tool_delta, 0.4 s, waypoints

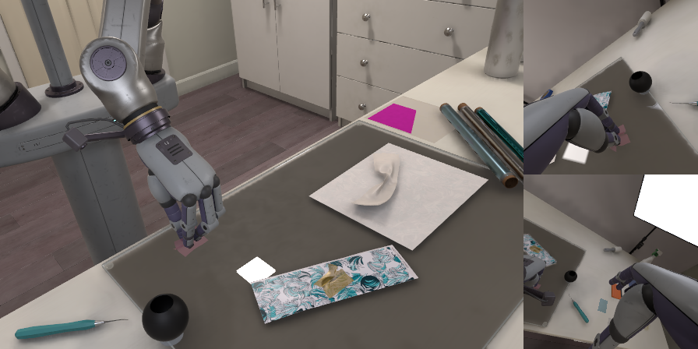R -336 210 433, 0 100 0, 45 0 -89, 106, tips 16 -12 136, 28 115 137, 5 116 138, -18 116 134. L -138 421 492, -1 100 0, -77 -1 64, 0, tips 16 -41 138, 23 -55 138, 5 -53 138, -12 -53 134. Camera 474, -4 55 83, 100 8 0

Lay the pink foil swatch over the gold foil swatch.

Rt500500500 L448363480500499516500t501489497i500506498m500502499r500500500
